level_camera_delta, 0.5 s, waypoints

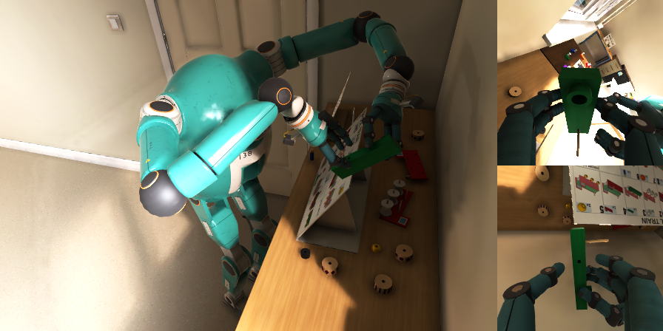R 169 519 666, 65 76 7, 11 -19 98, 45, tips 0 -32 146, 12 30 147, -12 30 147. L 243 514 666, -41 44 -80, -66 -75 -7, 40, tips 0 28 145, 12 -29 146, -12 -29 146. Base. Camera 907, -7 62 78, 99 11 0

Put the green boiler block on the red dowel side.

R511516501500500501480t500511500i500491500m500489500 L500500500500500500485t500474490i500522493m500523493 B500500500
